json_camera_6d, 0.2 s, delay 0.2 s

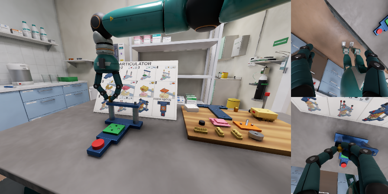R -139 -4 378, 0 97 25, 100 0 -1, 9, tips 0 -14 146, 12 12 147, -12 13 147. L -326 -44 71, 0 97 25, 91 -10 40, 126, tips 0 75 145, 12 -74 147, -12 -74 147. Base. Head -24 14. Camera 207, 0 -97 -25
{"right": {"position": [-0.139, -0.004, 0.378], "rotation": [0.011, -0.250, 0.968, 1.000, 0.001, -0.011], "gripper": 0.009, "thumb": [0.000, -0.014, 0.146], "index": [0.012, 0.012, 0.147], "middle": [-0.012, 0.013, 0.147]}, "left": {"position": [-0.326, -0.044, 0.071], "rotation": [-0.410, -0.225, 0.884, 0.912, -0.103, 0.396], "gripper": 0.126, "thumb": [0.000, 0.075, 0.145], "index": [0.012, -0.074, 0.147], "middle": [-0.012, -0.074, 0.147]}, "base": [0.000, 0.000, 0.000], "head": [-0.419, 0.250]}

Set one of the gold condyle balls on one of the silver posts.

{"right": {"position": [-0.138, -0.011, 0.376], "rotation": [0.011, -0.250, 0.968, 1.000, 0.001, -0.011], "gripper": 0.019, "thumb": [0.000, -0.019, 0.146], "index": [0.012, 0.016, 0.147], "middle": [-0.012, 0.018, 0.147]}, "left": {"position": [-0.326, -0.044, 0.071], "rotation": [-0.410, -0.225, 0.884, 0.912, -0.103, 0.396], "gripper": 0.126, "thumb": [0.000, 0.075, 0.145], "index": [0.012, -0.074, 0.147], "middle": [-0.012, -0.074, 0.147]}, "base": [0.000, 0.000, 0.000], "head": [-0.420, 0.250]}
